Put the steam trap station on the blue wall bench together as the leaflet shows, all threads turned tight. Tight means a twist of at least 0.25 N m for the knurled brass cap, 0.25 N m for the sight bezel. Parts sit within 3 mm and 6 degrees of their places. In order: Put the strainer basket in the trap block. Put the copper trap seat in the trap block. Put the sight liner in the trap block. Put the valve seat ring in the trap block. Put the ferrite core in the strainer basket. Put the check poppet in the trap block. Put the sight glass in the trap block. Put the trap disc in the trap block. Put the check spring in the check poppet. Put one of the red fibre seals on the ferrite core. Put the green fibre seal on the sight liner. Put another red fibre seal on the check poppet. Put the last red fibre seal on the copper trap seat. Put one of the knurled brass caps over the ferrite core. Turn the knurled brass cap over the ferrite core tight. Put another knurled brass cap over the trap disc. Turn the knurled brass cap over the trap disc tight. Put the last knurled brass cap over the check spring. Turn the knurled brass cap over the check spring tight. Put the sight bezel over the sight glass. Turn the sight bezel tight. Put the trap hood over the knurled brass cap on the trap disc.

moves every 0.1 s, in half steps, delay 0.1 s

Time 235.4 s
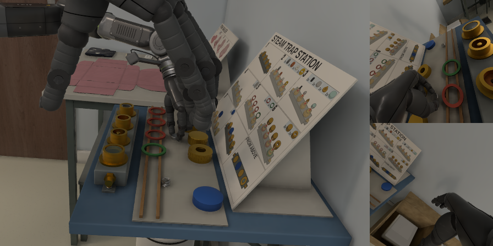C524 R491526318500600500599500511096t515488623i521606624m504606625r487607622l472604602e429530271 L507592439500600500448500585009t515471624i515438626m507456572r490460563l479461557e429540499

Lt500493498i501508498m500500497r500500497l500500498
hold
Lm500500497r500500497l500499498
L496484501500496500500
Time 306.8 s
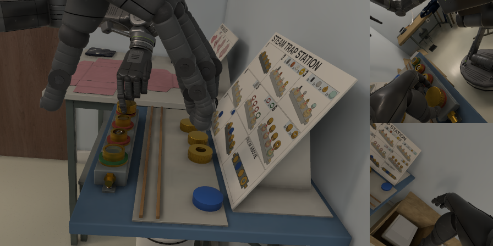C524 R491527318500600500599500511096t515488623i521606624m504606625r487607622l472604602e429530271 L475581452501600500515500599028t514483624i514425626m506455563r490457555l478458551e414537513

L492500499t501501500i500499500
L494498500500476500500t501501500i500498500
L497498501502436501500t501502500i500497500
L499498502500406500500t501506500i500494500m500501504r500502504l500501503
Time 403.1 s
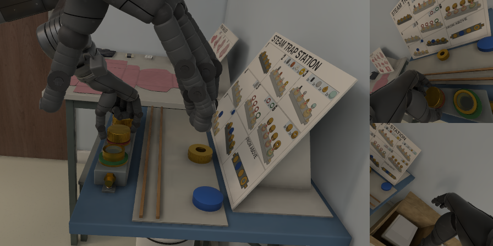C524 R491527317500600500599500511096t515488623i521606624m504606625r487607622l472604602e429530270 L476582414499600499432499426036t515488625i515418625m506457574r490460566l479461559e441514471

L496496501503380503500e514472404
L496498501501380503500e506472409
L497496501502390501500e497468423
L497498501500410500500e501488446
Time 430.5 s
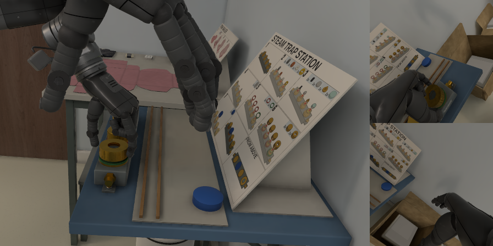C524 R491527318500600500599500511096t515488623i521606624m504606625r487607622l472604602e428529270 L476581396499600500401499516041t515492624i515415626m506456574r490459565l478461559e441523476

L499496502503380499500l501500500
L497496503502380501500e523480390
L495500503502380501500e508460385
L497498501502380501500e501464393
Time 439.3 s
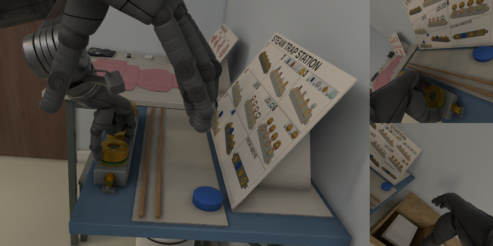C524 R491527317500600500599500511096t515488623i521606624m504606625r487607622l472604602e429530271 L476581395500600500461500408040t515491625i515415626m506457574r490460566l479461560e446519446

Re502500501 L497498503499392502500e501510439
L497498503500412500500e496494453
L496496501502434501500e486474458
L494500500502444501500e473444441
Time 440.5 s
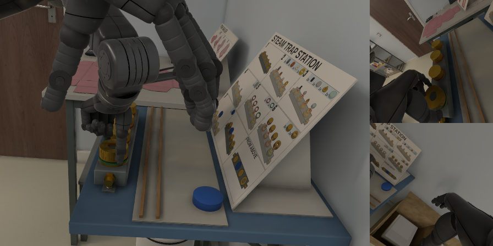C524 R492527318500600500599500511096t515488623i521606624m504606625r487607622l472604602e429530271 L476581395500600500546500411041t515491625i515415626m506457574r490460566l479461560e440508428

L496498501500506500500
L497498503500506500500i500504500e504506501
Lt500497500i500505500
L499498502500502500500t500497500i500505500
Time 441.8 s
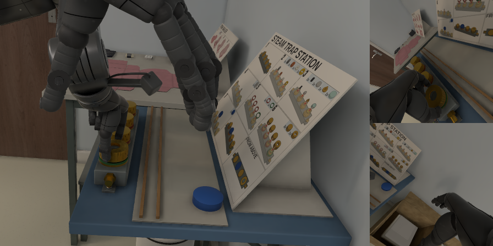C524 R492527318500600500599500511096t515488623i521606624m504606625r487607622l472604602e429530271 L476582396499600500463500407030t515484624i514422625m506457568r490460561l479461555e445515445

L499498497498618499500
L497498497500620500500m500500497r500499497l500499498e489500591
L497498497500620500500
L497498497498620499500
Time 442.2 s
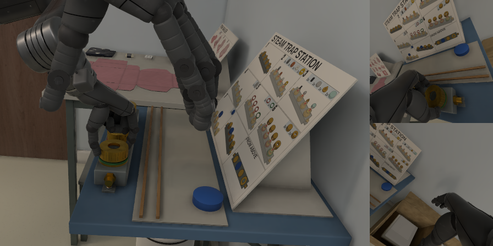C524 R492527318500600500599500511096t515488623i521606624m504606625r487607622l472604602e429530271 L476582396499600501407500463030t514484624i514422625m506457565r490459558l479460553e443515463

L495498496497620501500t502484497m500499498r500499499l500499498e472518607
L494498498497620501500
L494498498497612501500
L492498498497602501500m500499499r499499499
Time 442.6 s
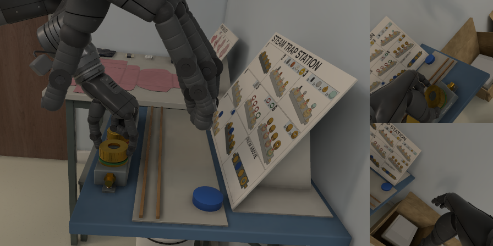C524 R492527318500600500599500511096t515488623i521606624m504606625r487607622l472604602e429530270 L476582396500600501409499542030t513484624i514422625m506456563r490458557l478459551e437520482

L493498496497592501500
L493498496497586501500
L492498498497584501500
L492498498499584502500e512568502
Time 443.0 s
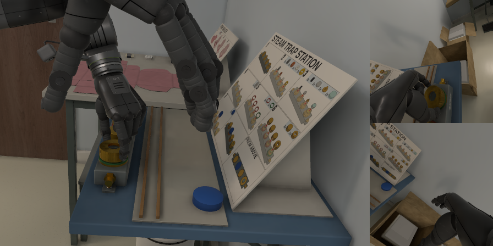C524 R492527318500600500599500511096t515488623i521606624m504606625r487607622l472604602e429530270 L476582396501600501449500586031t512484624i514422625m506455562r490458556l478459551e435527489

L492498498499588504500t505483498r500499499e521600486
L492498498499596504500e531604462
L492498499499604504500
L492498499501612504500
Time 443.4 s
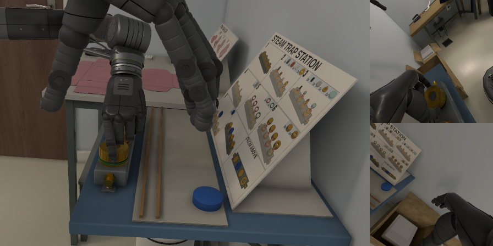C524 R492527318500600500599500511096t515488623i521606624m504606625r487607622l472604602e429530270 L477582395501600500510499599031t514485624i514423625m506455562r490457556l478459551e440544483

L490498499501590504500
L489498501499548504500
hold
hold
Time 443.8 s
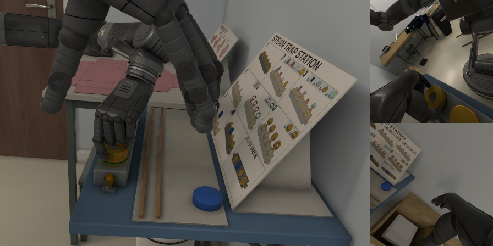C524 R492527317500600500599500511096t515488623i521606624m504606625r487607622l472604602e429530271 L476582395501600500549500587032t514486625i514424625m506455562r490457556l478459551e444546475

hold
L497498501500500500500
hold
hold
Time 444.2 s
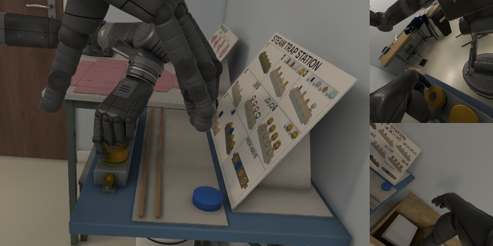C524 R491527318500600500599500511096t515488623i521606624m504606625r487607622l472604602e429530271 L477582395502600500549500587032t514486625i514424625m506455562r490457556l478459551e444546474

hold
L497498501500500500500
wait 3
L495498503501496503500t502482497i502516497
L491498503501492504500t501492499i501507499
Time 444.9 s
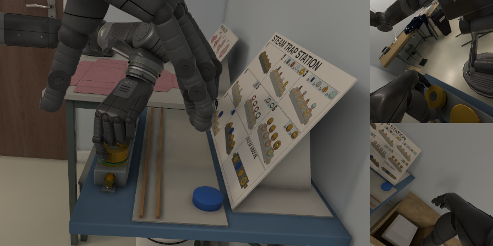C524 R491527318500600500599500511096t515488623i521606624m504606625r487607622l472604602e429530271 L477582395502600500549499587032t515486625i515424625m506455562r490457556l478459551e444546474

Lt501500500i500499500
L491498503499490502500t502501500
L493498502500454500500t502501500i500499500
L495498503500414500500t501501500i500498500
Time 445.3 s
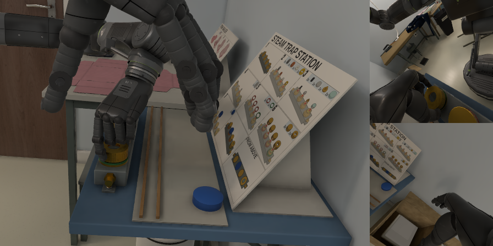C524 R492527318500600500599500511096t515488623i521606624m504606625r487607622l472604602e429530271 L476582395500600500542500591035t514488624i514422625m506455562r490457556l478459551e443546478

L497498503500396500500t500503500i500496500e468466567
L497496501498398499500t501504500i501494500m500501505r500502504l500500503
L498496499498404499500t501502500m500502507l500501503e478446535
L498496499498406499500i500497500m500501508r500502507l501502506
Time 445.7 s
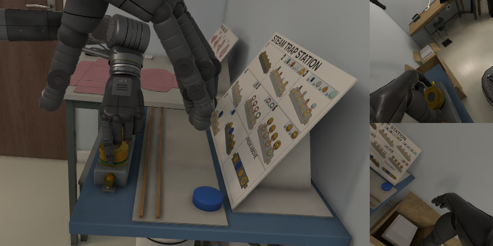C524 R491527318500600500599500511096t515488623i521606624m504606625r487607622l472604602e429530271 L476582395500600501476499597040t515491624i515417625m506456565r490458558l478459552e437538489

L497498501498410499500m500500506r500500504l500501503e494442498
L497498501498410499500m500500504r500500504l500500502
L497498501500408500500m500500503l500500502
L497496501500400500500r500500502
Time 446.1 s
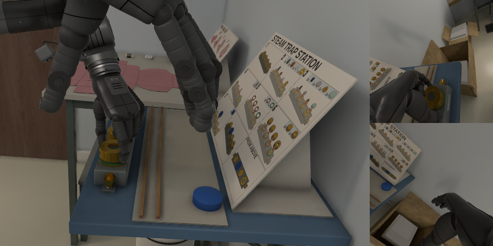C524 R491527318500600500599500511096t515488623i521606624m504606625r487607622l472604602e429531271 L476582395500600500423500564041t515491624i515415625m506456573r490459564l478460556e437529487

L500496500500392500500r500500502e530466426
L500498500500386500500l501500501
L499498502503382499500l501500501
L497500501502380501500e532488388
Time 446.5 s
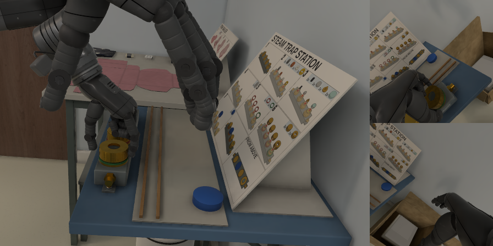C524 R491527318500600500599500511096t515488623i521606624m504606625r487607622l472604602e429530271 L476582395500600499400500496041t515491624i515415625m506456574r490459566l479460559e444524471

L497498501502380501500e519464382
L496498501502380501500e501436380
L497496501502380501500
L497496501502380501500e512530416
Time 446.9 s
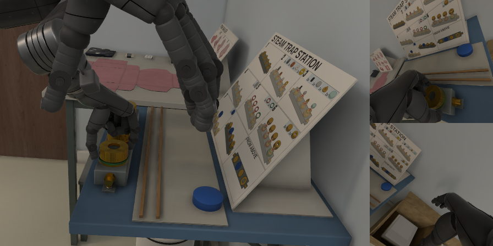C524 R492527318500600500599500511096t515488623i521606624m504606625r487607622l472604602e429530271 L476582395500600500435500424041t515491624i515415625m506456574r490459566l479460559e445516449

L497498503501382503500e511538432
L497500503501394503500e501510439
Re499498497 L497496503500416500500e494490452
L494498500500434500500e488476458
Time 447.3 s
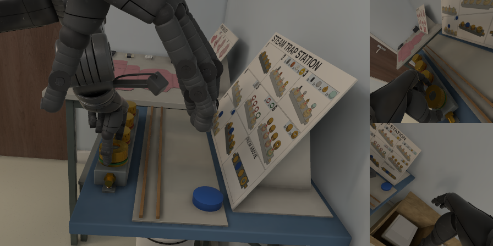C524 R492527318500600500599500511096t515488623i521606624m504606625r487607622l472604602e429530271 L476582395499600500507500400041t515491624i515415625m506456574r490459566l479460559e446520438

L493500502500444500500e474442445
L497496501500452500500e461428437
L501494503499470497500
L499498502498488499500
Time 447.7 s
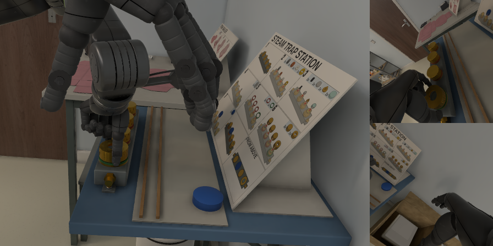C524 R491527318500600500599500511096t515488623i521606624m504606625r487607622l472604602e429530271 L476582395500600501542501409041t515491624i515415625m506456574r490459566l479460559e441509429

hold
L499498504
Li500501500
L496498499500504500500t500496500i500505500
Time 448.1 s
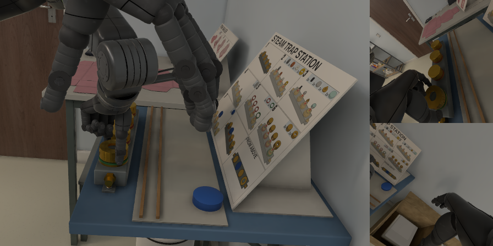C524 R492527318500600500599500511096t515488623i521606624m504606625r487607622l472604602e429530271 L476582395500600500545500411041t515491624i515415625m506456574r490459566l479460559e441509429

L496498501500508500500
Lt500496500i500505500
Lt500496500i500505500
Li501500500
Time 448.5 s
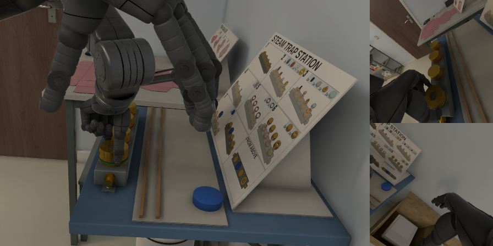C524 R491527318500600500599500511096t515488623i521606624m504606625r487607622l472604602e429530271 L476582395500600500542500409034t515487624i515420625m506456574r490459566l479460559e441509429

Lt500496500i500499500
Li500505500
L497498501500502500500t501490499i501513499m500500497r500500497l500500498
L497498501500534500500t501484497i502519497e506506514
L497498501500578500500t501484497m500500497r500500497l501500497e517520545
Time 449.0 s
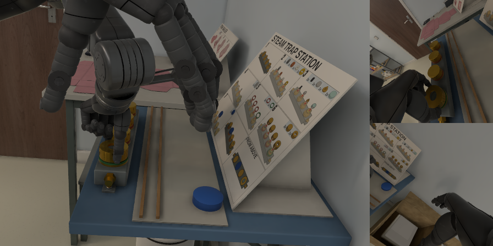C524 R491527318500600500599500511096t515488623i521606624m504606625r487607622l472604602e429530271 L476582395500600500540500408031t515485624i515421626m506456572r490459564l479460558e441509430

L497498501500608500500t500482497i502520496m500500497r500500497e523532573
L497498501500618500500t500483497m500500497l501499498e526548582
L498498499498618499500m500500497r500500497l500500498e519544584
L498498499498618499500m500500497l500500498
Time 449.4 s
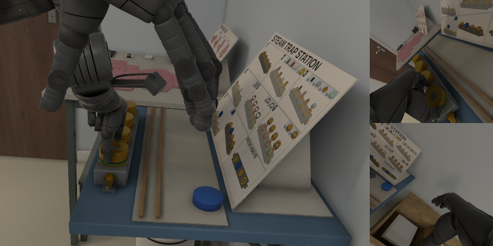C524 R491527318500600500599500511096t515488623i521606624m504606625r487607622l472604602e429530271 L476582396499600501469500405030t515484624i514422625m506456569r490459561l479460555e446517446

L499498497498618499500m500500497r500499497l500500498
L497496497500620500500
L496498499500620500500m500500497r500499497l500499498e478494600
L496498499498620499500
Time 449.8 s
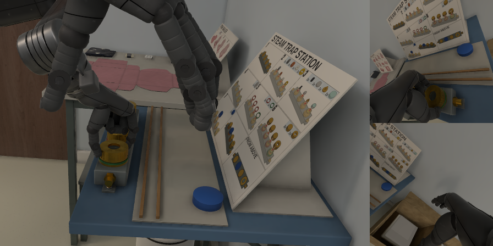C524 R491527318500600500599500511096t515488623i521606624m504606625r487607622l472604602e429530271 L476582396500600501409500457030t514483624i514421625m506456565r490459558l479460553e443516464

L494498498497618501500
L494498498497618501500m500499499r499499499l500499499e468528599
L494498498497612501500
L494498498497600501500
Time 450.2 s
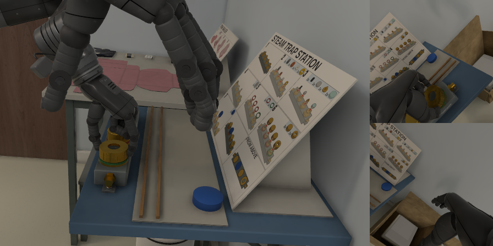C524 R492527318500600500599500511096t515488623i521606624m504606625r487607622l472604602e429530271 L476582396500600501407500536030t513483624i513421625m506456563r490458556l478458551e437520483

L494498498497592501500
L494498498497588501500
L494498498497586501500
L494498498499586502500e516578495
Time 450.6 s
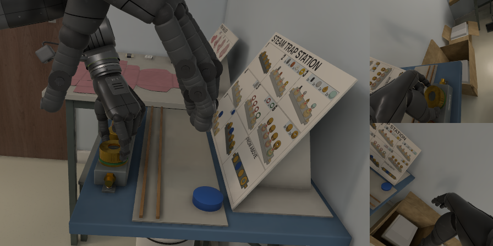C524 R492527318500600500599500511096t515488623i521606624m504606625r487607622l472604602e429530270 L476582395501600501446500584030t513484624i513422625m506455563r489458556l478458551e436528489

L494498498499594502500e526608477
L494498498499600504500e531600455
L494498500499608504500
L492498499501610504500
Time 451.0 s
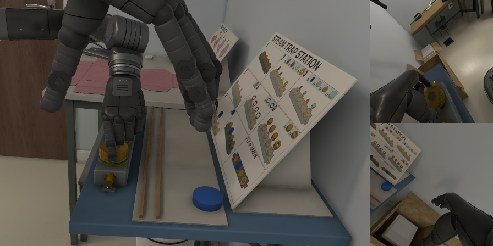C524 R492527318500600500599500511096t515488623i521606624m504606625r487607622l472604602e429530270 L476582395501600500508500600031t514485624i514422625m506455563r489458556l478458551e441545482

L492498499499580502500
L494496500499538502500
Li503516497r500499500
hold
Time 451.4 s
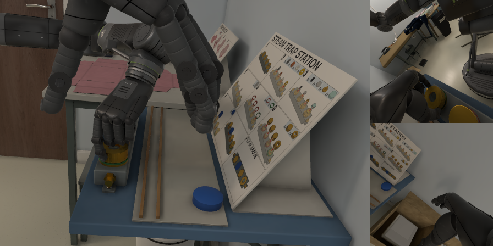C524 R492527317500600500599500511096t515488623i521606624m504606625r487607622l472604602e429530271 L476582395501600500550500586031t514486624i514424625m506455563r489458556l478458551e444547474

hold
L497498501500500500500
hold
hold
hold
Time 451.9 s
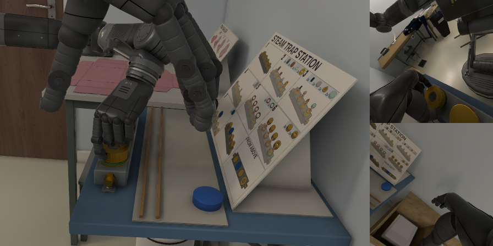C524 R491527318500600500599500511096t515488623i521606624m504606625r487607622l472604602e429530271 L476582395501600500551500586031t514486624i515423625m506455563r490457556l478458551e444547474

L497498501500500500500t503480497
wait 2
Lt503481497
Lt502486498i501513498
L495498503500496500500t500495500i500504500
L493496502501492503500t500501500i500499500
Lt500501500i500499500
